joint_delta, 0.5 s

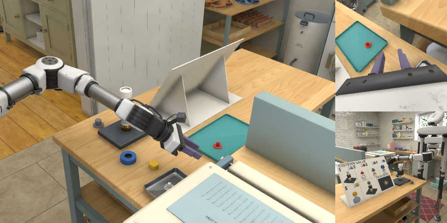R joints -1 90 97 106 138 49 -64, 623 -542 72, 37 -71 -59, -89 -46 1, 36. Torso joints 575. Base. Camera -331 -782 845, 79 29 -54, 36 -93 4

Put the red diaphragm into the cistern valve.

R590486486368546636379500
